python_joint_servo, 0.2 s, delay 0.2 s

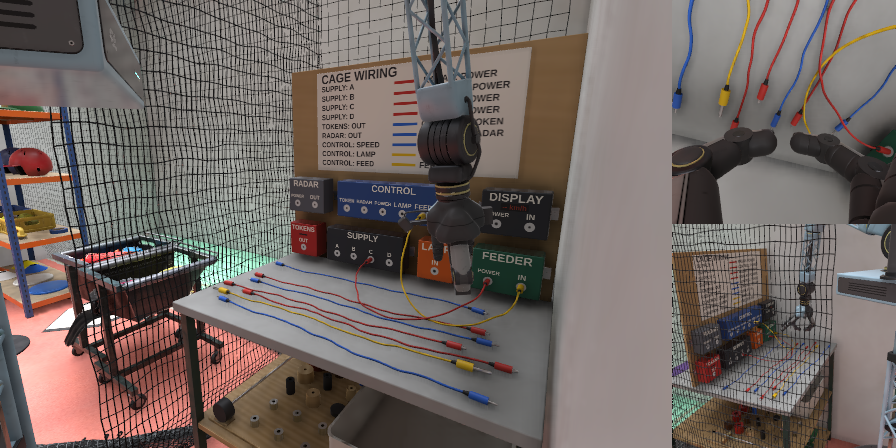R joints -3 61 0 107 -18 2 -34, 702 30 120, 17 -1 -99, 55 83 9, 12, tips 0 -19 158, 30 125 157, 0 16 160, -30 125 156. Torso joints 793. Base. Camera 228 -478 390, 38 90 -22, 92 -39 0
arm.servo_j([-0.060, 1.069, -0.007, 1.864, -0.320, 0.043, -0.600])
arm.gripper.move(0.012)
arm.move_thumb(0.000, -0.019, 0.158)
arm.move_index(0.030, 0.125, 0.157)
arm.move_middle(0.000, 0.016, 0.160)
arm.move_ring(-0.030, 0.125, 0.156)
torso.move(0.793)
base.move(0.000, 0.000, 0.000)

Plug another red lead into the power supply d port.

arm.servo_j([-0.134, 1.128, -0.084, 1.867, -0.152, 0.004, -0.418])
arm.gripper.move(0.013)
arm.move_ring(-0.030, 0.125, 0.157)
base.move(0.000, 0.000, 0.001)
